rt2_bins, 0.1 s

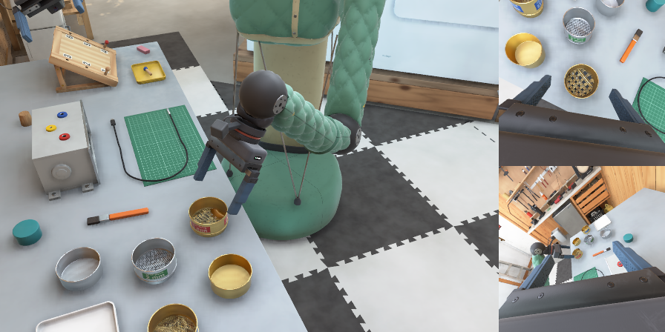R 692 -383 1078, 75 58 -32, 45 -80 -38, 110. L 852 -11 830, 41 -35 -84, -65 -76 0, 110. Camera 1461 191 1426, -75 -17 -64, -21 98 -1

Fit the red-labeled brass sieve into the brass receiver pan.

0 128 128 128 128 128 128 0 131 125 120 128 128 128 0
